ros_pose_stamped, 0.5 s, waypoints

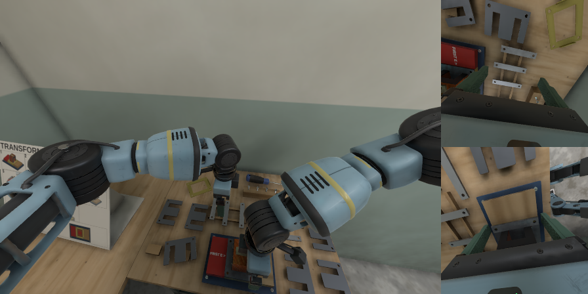R 335 -91 41, 0 -1 -100, -99 16 -1, 106. L 501 -11 93, 0 0 -100, 99 -16 0, 106. Head 0 38. Camera 181 0 565, 79 0 -62, 0 -100 0
right_pose: {position: {x: 0.3351, y: -0.0911, z: 0.0413}, orientation: {x: 0.649, y: -0.761, z: 0.005, w: 0.001}}
right_gripper: {position: 0.1060}
left_pose: {position: {x: 0.5010, y: -0.0111, z: 0.0927}, orientation: {x: 0.763, y: 0.646, z: 0.001, w: 0.000}}
left_gripper: {position: 0.1060}
head: {pan: 0.000, tilt: 0.665}

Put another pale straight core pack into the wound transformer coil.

right_pose: {position: {x: 0.3306, y: -0.1194, z: 0.0611}, orientation: {x: 0.649, y: -0.761, z: 0.005, w: 0.001}}
left_pose: {position: {x: 0.4983, y: -0.0301, z: 0.0832}, orientation: {x: 0.763, y: 0.646, z: 0.001, w: 0.000}}
